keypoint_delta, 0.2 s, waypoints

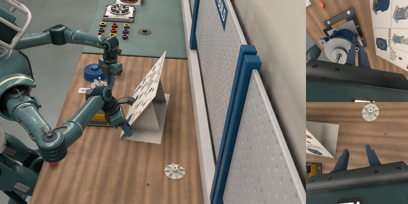R -44 1027 1261, 49 87 11, 22 0 -98, 45. L -144 1022 1594, 0 100 0, 80 0 -59, 9. Base. Camera 1211, 3 57 82, 100 -6 0

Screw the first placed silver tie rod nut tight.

L500500500485500499514499500 B500500500
